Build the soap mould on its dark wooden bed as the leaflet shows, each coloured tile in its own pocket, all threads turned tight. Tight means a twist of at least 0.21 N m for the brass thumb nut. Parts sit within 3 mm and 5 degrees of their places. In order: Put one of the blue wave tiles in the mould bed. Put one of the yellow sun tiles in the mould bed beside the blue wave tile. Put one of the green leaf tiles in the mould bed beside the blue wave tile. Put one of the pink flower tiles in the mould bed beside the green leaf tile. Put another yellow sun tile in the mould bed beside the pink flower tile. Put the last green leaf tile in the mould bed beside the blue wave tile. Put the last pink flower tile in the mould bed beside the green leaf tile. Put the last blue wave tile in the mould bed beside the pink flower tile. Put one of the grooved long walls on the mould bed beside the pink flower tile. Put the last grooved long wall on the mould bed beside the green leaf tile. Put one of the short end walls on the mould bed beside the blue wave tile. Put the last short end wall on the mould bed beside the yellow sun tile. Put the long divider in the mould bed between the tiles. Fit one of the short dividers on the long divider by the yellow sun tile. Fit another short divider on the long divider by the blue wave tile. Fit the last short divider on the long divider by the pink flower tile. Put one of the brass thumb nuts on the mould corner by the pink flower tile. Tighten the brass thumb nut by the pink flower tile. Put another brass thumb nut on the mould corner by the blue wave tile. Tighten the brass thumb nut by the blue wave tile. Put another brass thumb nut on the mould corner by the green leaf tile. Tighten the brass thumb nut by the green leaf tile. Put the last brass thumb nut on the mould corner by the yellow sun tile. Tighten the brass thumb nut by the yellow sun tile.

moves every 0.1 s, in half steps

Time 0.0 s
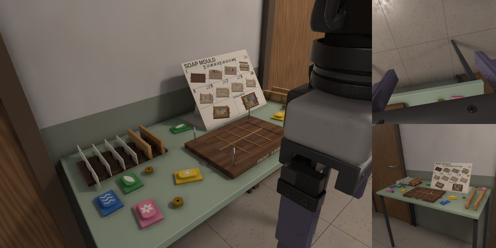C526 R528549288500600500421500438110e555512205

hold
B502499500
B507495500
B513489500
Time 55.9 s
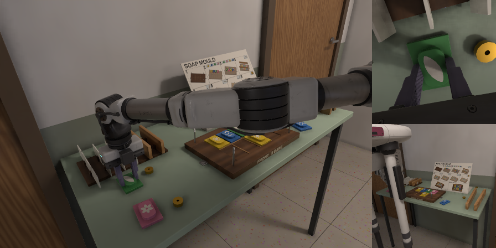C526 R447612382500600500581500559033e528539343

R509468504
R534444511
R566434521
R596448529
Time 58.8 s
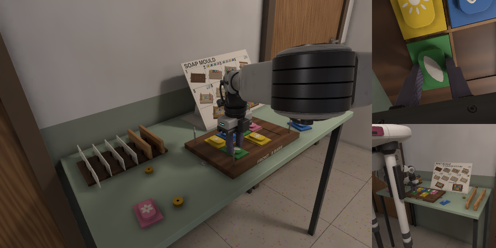C526 R531607410501600501580499560033e537524322

hold
R500502500500500500511
hold
hold
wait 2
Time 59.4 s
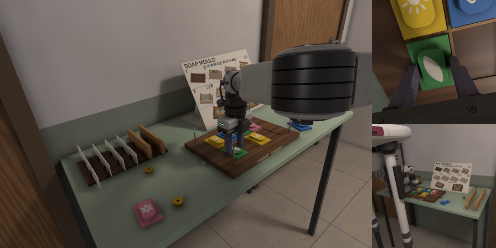C526 R531607410501600501580499560044e537524322

hold
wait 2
R498486501
R493470495500500500506
R465464469500502500500
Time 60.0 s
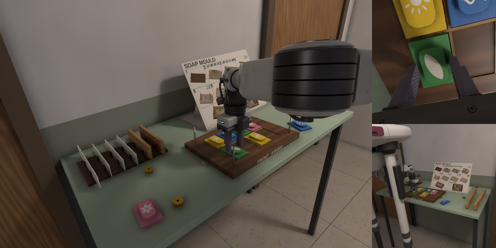C526 R531604410501600501580499560044e538522322

R437470443500504500500
R417480424500504500500
R409490418500506500500
R405496415500506500500
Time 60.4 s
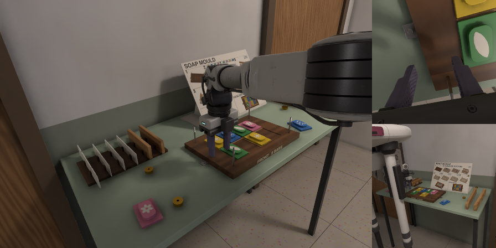C526 R515600396501600501582499557050e544521312

R405500415500506500500e523516467
R405500415500506500500e515516478
R406500417500506500500e508516486
R406500417498506501500
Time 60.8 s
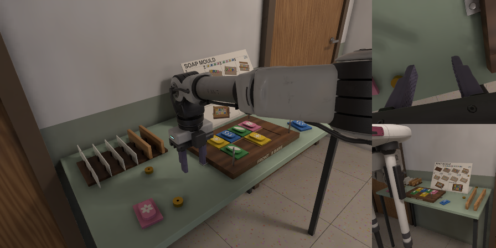C526 R497600380501600501584498554050e548524307

R406502417498506501500
R406504417500506500500
R409508422501506502500
R422518433
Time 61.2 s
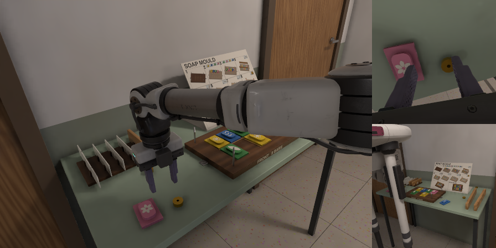C526 R477600362502600501586498550050e547527308

R440528449498504501500
R465530469
R483526486
R495516496
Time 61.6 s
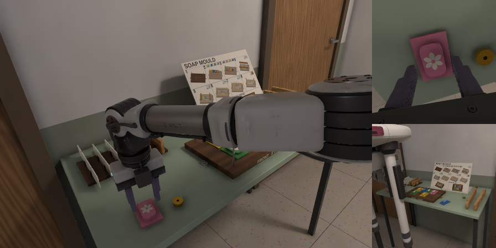C526 R466606353501600501588498548050e544532310

hold
hold
hold
R499512503
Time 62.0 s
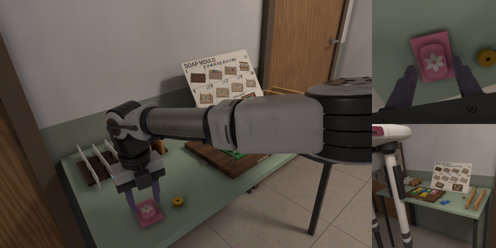C526 R466607353501600501588499548050e544532310

R501522502
R501526502
R501522502
R501514502
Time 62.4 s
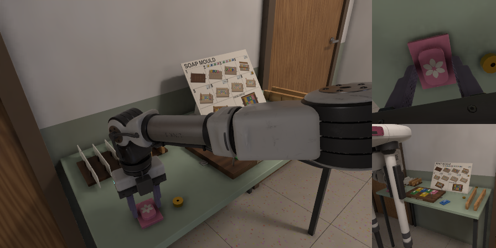C526 R466611353501600501588499548050e544534311

hold
hold
R500502500500500500470
hold
hold
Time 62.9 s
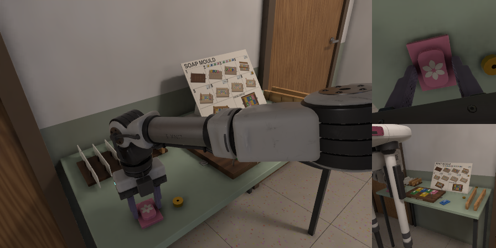C526 R466612353501600500588499548046e544535311

hold
hold
hold
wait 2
R501486502
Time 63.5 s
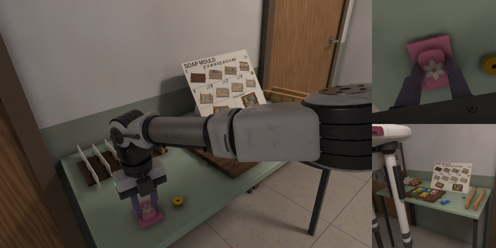C526 R466612353501600500588499548033e544535311

R501464502
R506430506
R515404510
R532394526
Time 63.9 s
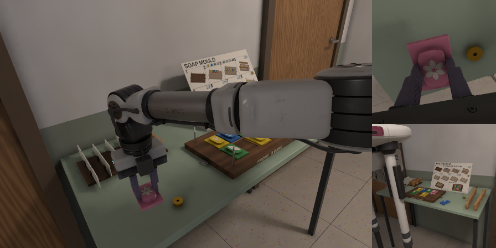C526 R468599354501600500588499548033e545528310

R551404543500498500500
R570430562500496500500
R584458575499494498500
R593482582501494497500
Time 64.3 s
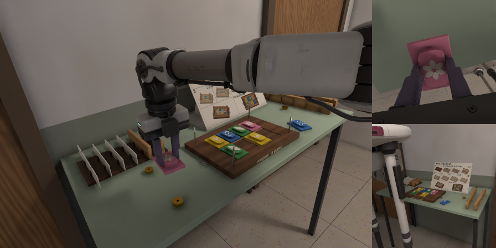C526 R484583368500600500586500551033e549517307

R596496584502494499500
R596502584502494499500
R596500584500496500500e495488512
R596500584499496498500
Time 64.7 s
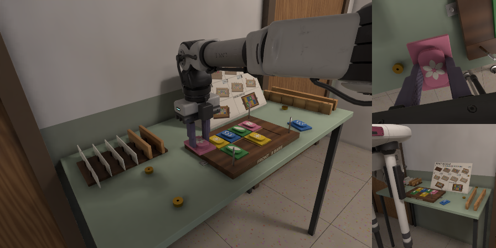C526 R502583383500600500584500554033e550513308

R596502584501494497500
R595500587502494499500
R595502585502494499500
R596506584500496500500
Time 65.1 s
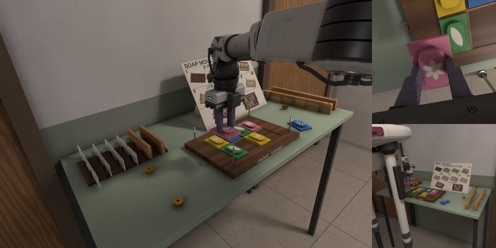C526 R525583403501600501582499558033e546509315

R593516582500496500500
R584540575502496499500
R571564564502496499500
R546576543
